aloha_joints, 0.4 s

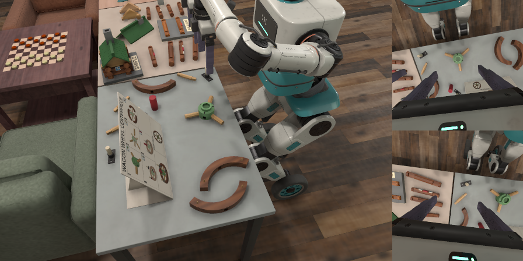R joints 116 61 -96 121 -71 97 -119, 362 -252 231, 0 0 -100, 0 100 0, 128. L joints 114 20 -85 101 -65 98 -96, 371 36 290, 0 0 -100, 0 100 0, 128. Torso joints 221. Base. Camera 540 876 910, -9 -64 -77, -98 19 -5
[1.996, 0.351, -1.488, 1.766, -1.132, 1.707, -1.678, 1.00, 2.020, 1.062, -1.680, 2.120, -1.234, 1.700, -2.074, 1.00, 0.221, 0.000, 0.000, 0.000]

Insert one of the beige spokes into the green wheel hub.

[1.997, 0.349, -1.488, 1.765, -1.131, 1.708, -1.677, 1.00, 2.021, 1.066, -1.680, 2.124, -1.235, 1.699, -2.074, 1.00, 0.221, 0.019, 0.002, 0.228]
